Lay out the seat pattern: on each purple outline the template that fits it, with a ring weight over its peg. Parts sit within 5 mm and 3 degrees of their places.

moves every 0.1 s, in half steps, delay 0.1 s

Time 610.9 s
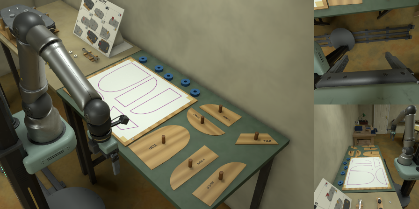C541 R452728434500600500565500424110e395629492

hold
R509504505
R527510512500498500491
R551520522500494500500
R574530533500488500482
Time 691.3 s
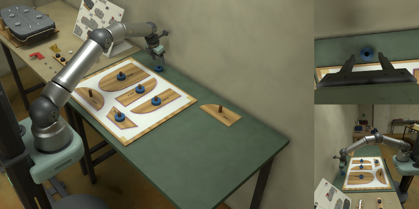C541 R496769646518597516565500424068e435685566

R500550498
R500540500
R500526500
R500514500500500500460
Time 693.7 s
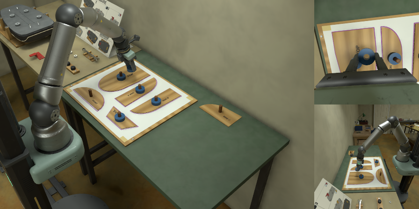C541 R453760617519597516565500424046e408645547

R392498427
R392500427
R390500427
R391498429
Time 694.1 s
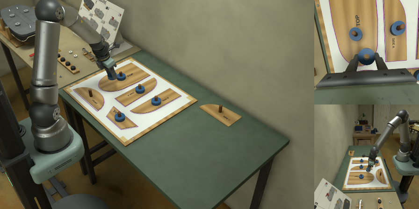C541 R429760600518597516565500424046e395636535

R399500432
R410506440
R434512456
R460516472
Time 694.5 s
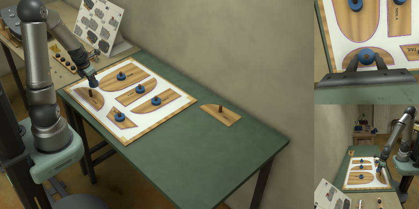C541 R410761587519597516565500424046e385631526

R482512487
R492504497
hold
hold
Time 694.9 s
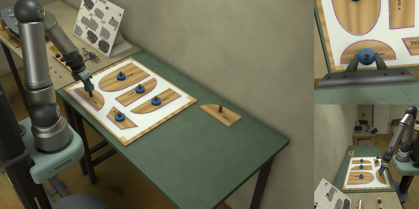C541 R408763586518597516565500424046e384631527

R500504500
R500510500
R500518500
R500526500
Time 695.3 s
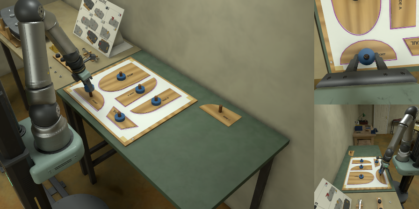C541 R408765586518597516565500424046e384632529

R500538500
R500544500
R500538500
R500524500
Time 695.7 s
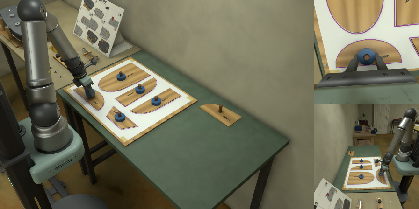C541 R408774586518597516565500424046e383637538

R500510498
hold
hold
hold
R500500500500500500522
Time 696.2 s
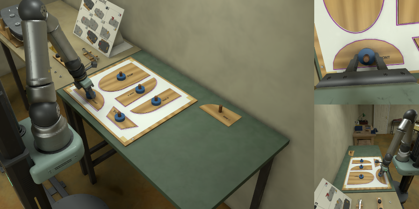C541 R408776586518597516565500424046e382637539

hold
hold
hold
R500490500
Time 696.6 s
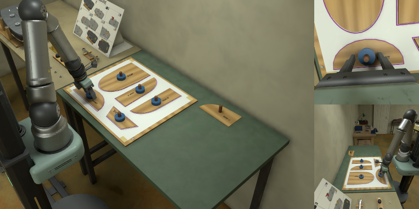C541 R408776586518597516565500424068e382637539

R500474500
R500448500500500500506
R500420500498500502500
R500402500495500505528
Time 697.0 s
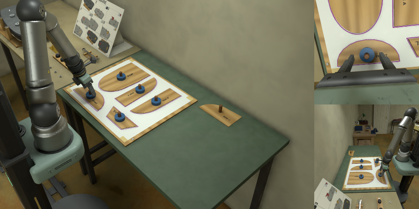C541 R408764586518597515565500424074e385632528

R498398498490500513500
R496412497488500514508
R496434499493500509500
R498460500495500503500
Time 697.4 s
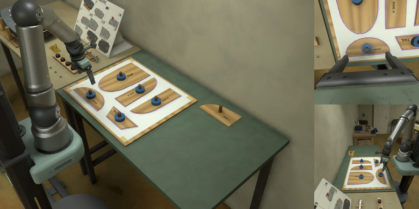C541 R407745585510599509565500424110e387628513

R500484500498500502500
hold
hold
hold
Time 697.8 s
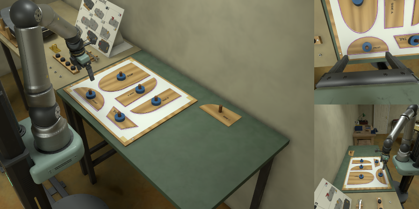C541 R407743585509599508565500424110e387628512

hold
hold
hold
hold
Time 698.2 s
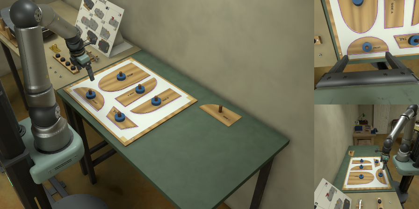C541 R407743585509599508565500424110e387628512

hold
hold
hold
hold
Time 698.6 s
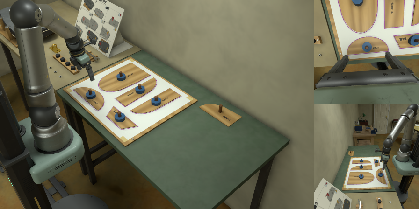C541 R407743585509599508565500424110e387628512

done
